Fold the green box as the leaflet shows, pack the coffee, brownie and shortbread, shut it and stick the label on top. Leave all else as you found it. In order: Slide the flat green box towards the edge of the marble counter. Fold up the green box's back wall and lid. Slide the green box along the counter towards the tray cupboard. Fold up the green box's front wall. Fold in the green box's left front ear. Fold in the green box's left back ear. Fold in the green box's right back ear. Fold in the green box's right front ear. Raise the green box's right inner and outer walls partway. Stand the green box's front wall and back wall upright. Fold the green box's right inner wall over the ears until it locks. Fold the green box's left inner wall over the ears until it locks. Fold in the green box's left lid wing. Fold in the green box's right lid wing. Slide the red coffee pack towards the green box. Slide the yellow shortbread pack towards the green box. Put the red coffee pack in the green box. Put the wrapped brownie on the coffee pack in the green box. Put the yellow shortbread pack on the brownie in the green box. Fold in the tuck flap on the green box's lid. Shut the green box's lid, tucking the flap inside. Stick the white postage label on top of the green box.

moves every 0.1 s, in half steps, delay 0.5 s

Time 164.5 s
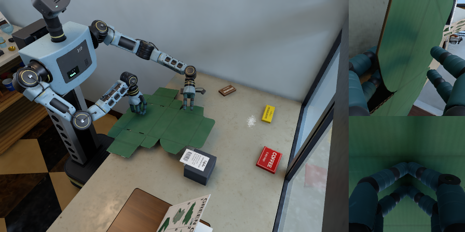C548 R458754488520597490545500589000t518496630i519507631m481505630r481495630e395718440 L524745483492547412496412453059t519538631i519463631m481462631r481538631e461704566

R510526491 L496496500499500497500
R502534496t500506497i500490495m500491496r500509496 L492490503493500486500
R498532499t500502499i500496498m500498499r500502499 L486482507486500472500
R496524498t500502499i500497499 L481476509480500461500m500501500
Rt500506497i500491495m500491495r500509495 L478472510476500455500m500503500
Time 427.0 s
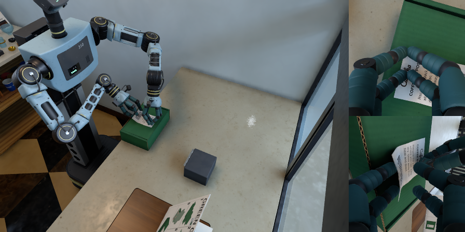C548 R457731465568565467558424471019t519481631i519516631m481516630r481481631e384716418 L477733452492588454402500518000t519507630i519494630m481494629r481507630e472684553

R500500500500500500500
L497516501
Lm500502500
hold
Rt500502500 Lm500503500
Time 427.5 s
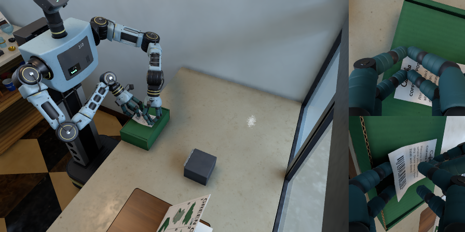C548 R458732465558577472569436467031t519475631i519523632m481523631r481477631e386716420 L477733452492588454402500519000t519507630i519494631m481494629r481507630e472684553

R500500500502500501500
R497500501502500505500t500502500
R493500501504500511500 Lr500496499
R489500504507500514500t500501500
R489500506509500515500
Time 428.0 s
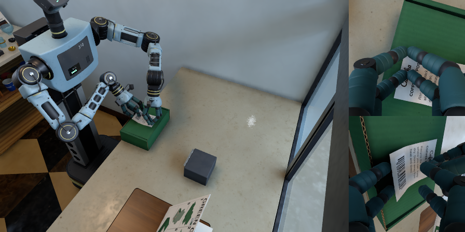C548 R458732465558577472569436467036t519472631i519525631m481525631r481475631e386716420 L477733452492588454402500519000t519507630i519494631m481494629r481507630e472684553

R489502506509500515500
R489502506507500514500
R487500505506500511500
R487500505
R489498506
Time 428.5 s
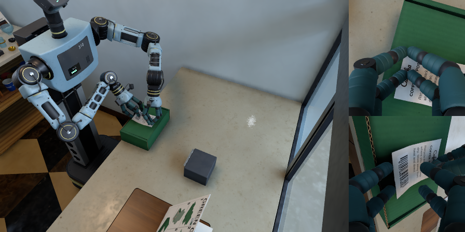C548 R456732465553581474573441465034t519475631i519525631m481525631r481475631e387716421 L477733452492588454402501519000t519507630i519494631m481494629r481507630e472684553

R492500503
hold
hold
hold
R493470482t500489500i500511500m500511500r500489500e506488485 L497498501
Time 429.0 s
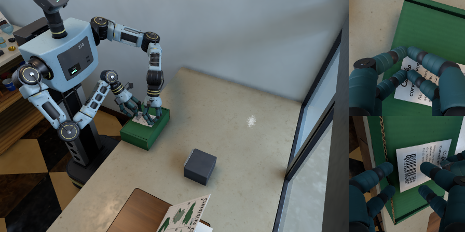C548 R454732467547586478577449462033t519475631i519525631m481525631r481475631e387717423 L477733452492588454402501519000t519507630i519494631m481494629r481507630e472684553

R482444461t500477500i500523500m500523500r500477500e508472462 L497482501502502501500
R473440433t500469500i500531500m500531500r500469500e490468439 L498480505512508497500t500502500i500499499m500499500r500499500
R464454414t500478500e465472430 L496482509524514491500t500508501i500492500m500494501r500505501
R458468401m500514499r500486499e441478426 L492494514534518487500t500511501i500487501m500491501r500508501
R457474394e428476425 L494500515538520484500i500489501m500492501r500508501
R457476394e423458416 L493504516540522485500i500494500
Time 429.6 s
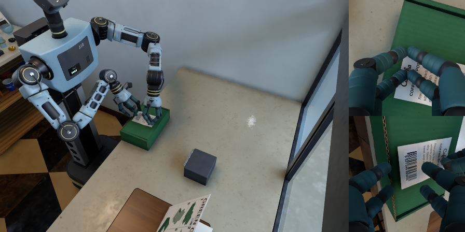C548 R453730466546586478577449462045t519469631i519530631m481530632r481470631e387717423 L477733452492588454402500519000t519507630i519494631m481494630r481507630e472684553

R459476395e418450418 L495504517540522485500t500501500
R459476395i500501500e410448426 L496506518540522485500t500499500i500501500
R459476395e404450440 L495508515538520484500i500501500
R459476395e398446449 L494522513527514488500
R462476402e404444460 L497532507
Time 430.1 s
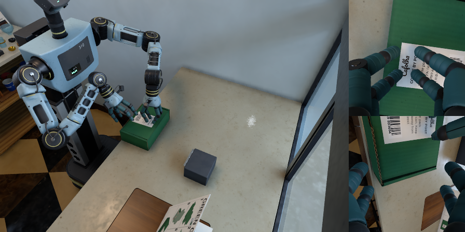C548 R445721447547586479577449462098t519442631i519557631m481557631r481443631e379711408 L476731455494596473404503529019t519518631i519483631m481486631r481514631e472679547

R473484431497500501500e431456472 L498530505
R487490466 L500516504t500499500i500501500
L499500502
L499488497t500498500i500504499m500504499r500496499
R501500503 L492486483t500495498i500509497m500509497r500492497
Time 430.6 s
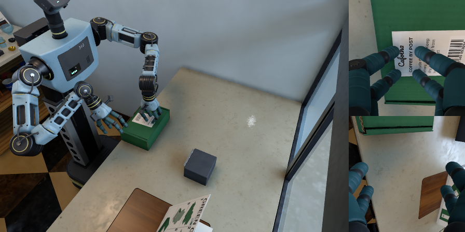C548 R437717424546586479577449462099t519442631i519558631m481558631r481442631e360701393 L476734458502600498410503543018t519517631i519483631m481484631r481516631e471675536

L484488471t500500501i500501500m500499500r500501500
L481506474t500502501i500498501
L488522484
L495524496t500501500
L497514501
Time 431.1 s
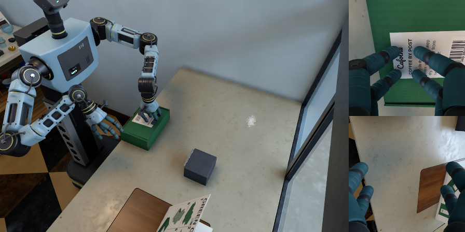C548 R435715417546586478578449463099t519442631i519558631m481558631r481442631e351695389 L476735458503600499410503544015t519515631i519484630m481486631r481514631e470675535

L494500504
L486486507
L469484517
L449486528e510490522
L436494535
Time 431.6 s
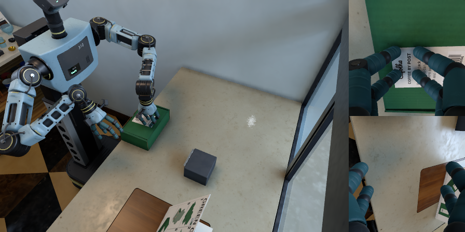C548 R434715417546586478577449463099t519442631i519558631m481558631r481442631e351695389 L474735453503600499410503544015t518515631i519485631m481484631r481515631e469676530

L434502536
L449516528
L465528520
L482526512
L492512508
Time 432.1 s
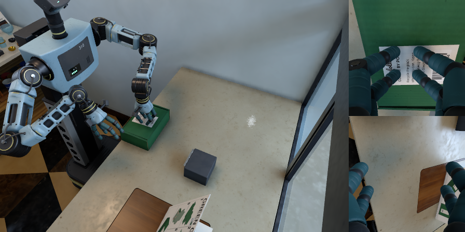C548 R435715417546586478577449463099t519442631i519558631m481558631r481442631e351695389 L468734456503600499410503544016t519516631i519484631m481484631r481516631e470675533

L495500507m500501500
L500486511i500502500m500502500
L507484523m500503500
L514488532m500501500
L512508532
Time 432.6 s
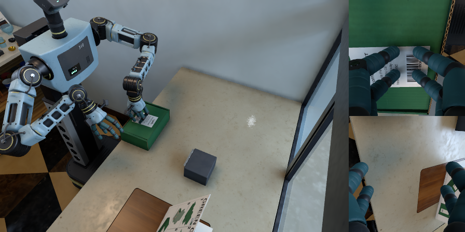C548 R435715417546586478577449463099t519442631i519558631m481558631r481442631e351695389 L460736460503600498410504543016t519515631i519483631m481482631r481515631e471676536

L508524521
L504524511
L500512504
L500494504
L503470508t500507500i500493500m500493500r500508500
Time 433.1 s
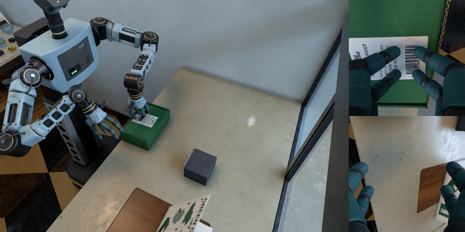C548 R435715417546586478577449463099t519442631i519558631m481558631r481442631e351695389 L461734463503600499410503544016t519516631i519484631m481484631r481516631e472676539

L510434522t500522500i500478500m500478500r500520500
L518408539t500526500i500473500m500473500r500526500e513456536
L529416559i500480500m500480500e514458558
L540438572
L550458579t500502500
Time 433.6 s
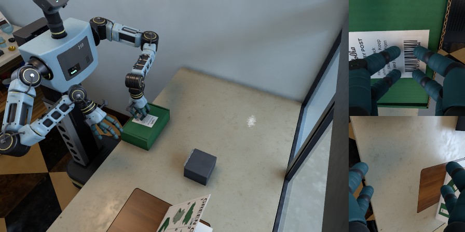C548 R435715417546586478577449463099t519442631i519558631m481558631r481442631e351695389 L461736465503600499410503544016t519516631i519484631m481484631r481516631e472677541

L556464581
L556466581
L553466582
L553466582
L550468579
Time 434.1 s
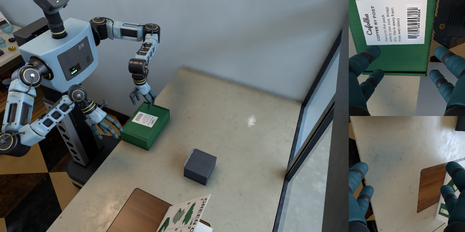C548 R435715417546586478577449463099t519442631i519558631m481558631r481442631e351695389 L467721475503600498410503544069t519543631i519458631m481458631r481542631e474670550

L537476556
hold
hold
hold
hold
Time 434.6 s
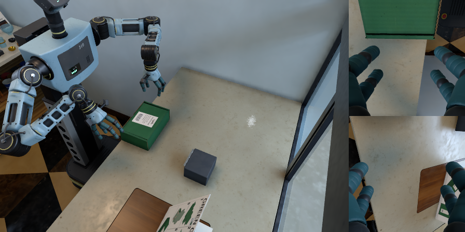C548 R435715417546586478577449463099t519442631i519558631m481558631r481442631e351695389 L479714492503600498410503544070t519543631i519457631m481457631r481543631e474667567

hold
hold
hold
L498500504
hold
